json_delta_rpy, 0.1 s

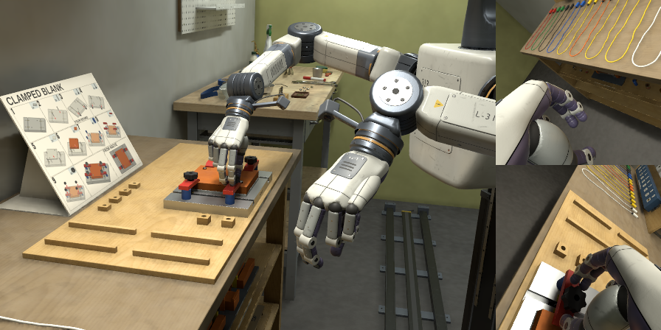R 527 -165 86, 2 2 -100, 52 85 3, 39, tips 15 19 124, 24 74 125, 6 74 125, -10 40 66, -21 39 59. L 505 413 166, 4 0 -100, -85 -53 -4, 32, tips 15 -23 124, 23 -70 126, 6 -70 125, -10 -40 66, -22 -39 59. Base. Camera 752 1081 494, -20 -94 -29, -98 20 3

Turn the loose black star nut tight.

{"right": {"position": {"x": 0.1, "y": 0.4, "z": -0.1}, "rotation": {"roll": 0.4, "pitch": 0.1, "yaw": 8.1}}}
